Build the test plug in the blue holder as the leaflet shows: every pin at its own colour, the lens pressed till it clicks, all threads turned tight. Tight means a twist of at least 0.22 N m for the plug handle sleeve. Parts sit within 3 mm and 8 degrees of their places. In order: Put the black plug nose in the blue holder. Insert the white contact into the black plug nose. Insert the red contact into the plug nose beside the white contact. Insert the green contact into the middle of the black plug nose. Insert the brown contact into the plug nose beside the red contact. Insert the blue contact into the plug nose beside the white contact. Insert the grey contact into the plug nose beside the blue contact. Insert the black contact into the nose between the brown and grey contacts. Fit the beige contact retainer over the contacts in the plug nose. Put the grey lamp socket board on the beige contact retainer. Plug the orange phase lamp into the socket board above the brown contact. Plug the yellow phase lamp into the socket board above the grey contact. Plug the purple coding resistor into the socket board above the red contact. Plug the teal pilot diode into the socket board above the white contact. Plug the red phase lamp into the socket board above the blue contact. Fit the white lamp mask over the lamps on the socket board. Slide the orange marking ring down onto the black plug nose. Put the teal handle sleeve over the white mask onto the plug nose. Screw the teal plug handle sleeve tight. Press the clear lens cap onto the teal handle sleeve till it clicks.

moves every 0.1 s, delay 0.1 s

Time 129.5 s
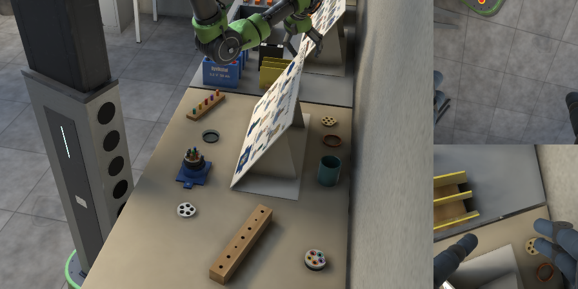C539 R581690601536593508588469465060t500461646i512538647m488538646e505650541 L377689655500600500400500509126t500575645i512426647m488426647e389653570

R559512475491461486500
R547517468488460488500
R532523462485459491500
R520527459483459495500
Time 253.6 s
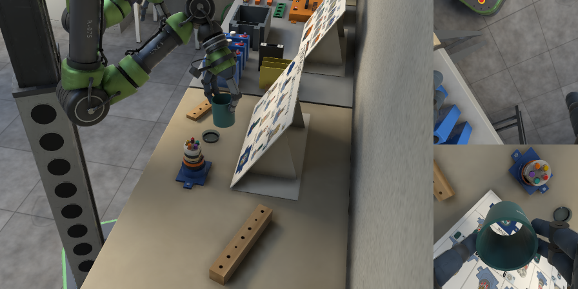C539 R505673501505600498438505578051t500466645i512534647m488534647e426652475 L447689654500600500427500569126t500575645i512426647m488426647e404653580

R447539508502497505500
R458531506501497504500
R474520503
hold
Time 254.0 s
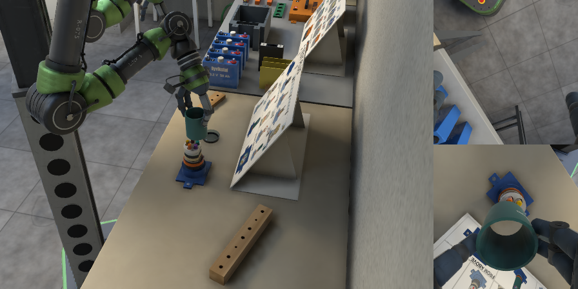C539 R489685504501600499435501576051t500466645i512534647m488534647e417645459 L447689654500600500427500569126t500575645i512426647m488426647e404653580

hold
hold
hold
R497505504498500498500
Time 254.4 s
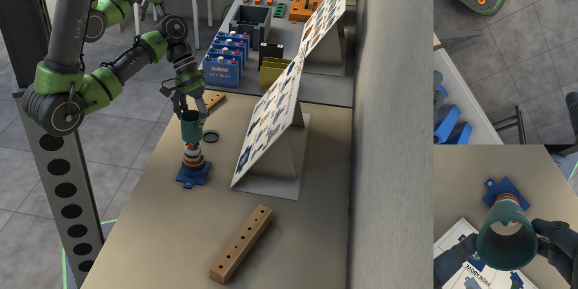C539 R487687504500600500434500576051t500466645i512534647m488534647e417644456 L447689654500600500427500569126t500575645i512426647m488426647e404653580

R496511506495500496500
R495516507494500495500
R497518505
R498516503
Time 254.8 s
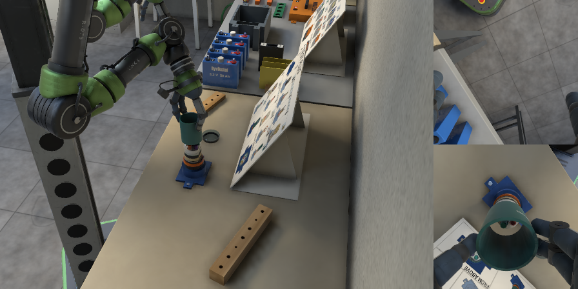C539 R486691505504600495435506575051t500466645i512534647m488534647e420644453 L447689654500600500427500569126t500575645i512426647m488426647e404653580

R499512501499500499500
R499509500
R500507499
R500507498501500501500
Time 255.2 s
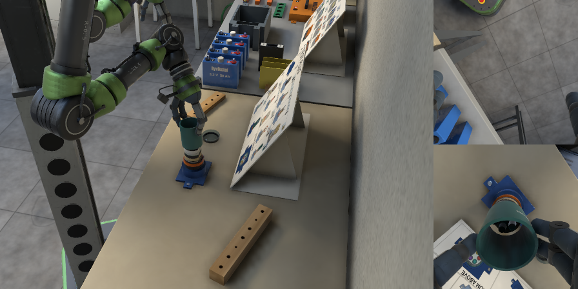C539 R486695506505600494435508575051t500466645i512534647m488534647e422645452 L447689654500600500427500569126t500575645i512426647m488426647e404653580

R501507498502500502500
R501507498503500503500
R502508497504500503500
R502511497504500503500
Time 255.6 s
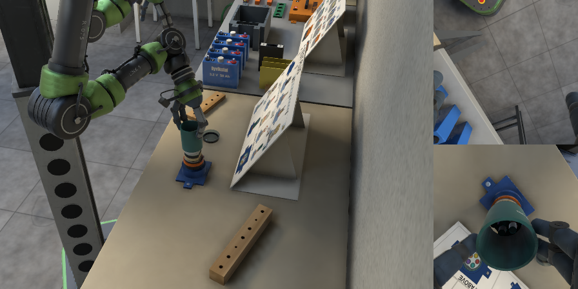C539 R486697505503600496435505575051t500466645i512534647m488534647e420644453 L447689654500600500427500569126t500575645i512426647m488426647e404653580

R502514497504500503500
R501517498
R501518498502500502500
R500516498
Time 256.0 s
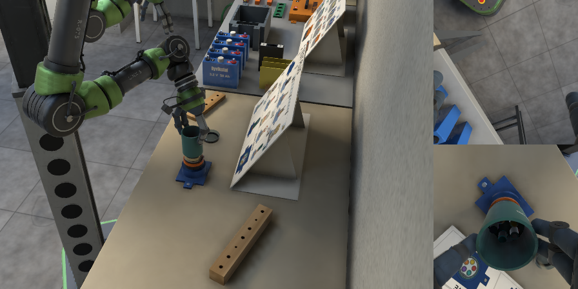C539 R487702505500600500434500576051t500466645i512534647m488534647e417644455 L447689654500600500427500569126t500575645i512426647m488426647e404653580

R500512499
R500507499
hold
R500501500
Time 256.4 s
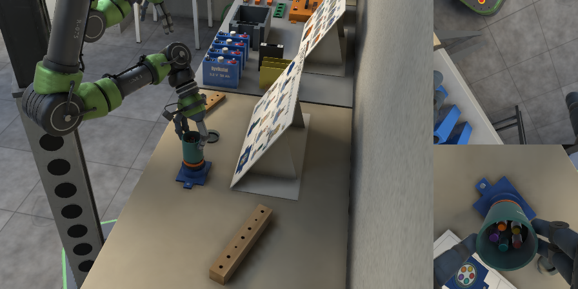C539 R487706504499600500434499576051t500466645i512534647m488534647e416644456 L447689654500600500427500569126t500575645i512426647m488426647e404653580

hold
hold
R499500500500499500500t500507499i500494499m500494499
R499500500500497500500t500501500i500500501m500500501
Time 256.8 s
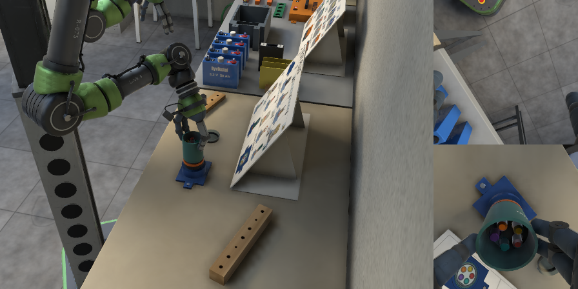C539 R487706504499600500434499576051t500466645i512534647m488534647e416644456 L447689654500600500427500569126t500575645i512426647m488426647e404653580

R499500500500491500500t500499500i500502500m500502500
R500501500501482501500t500498500i500503500m500503500
R500502500505468506500t500497500i500504500m500504500
R501504499508456512500t500492500i500508500m500508500
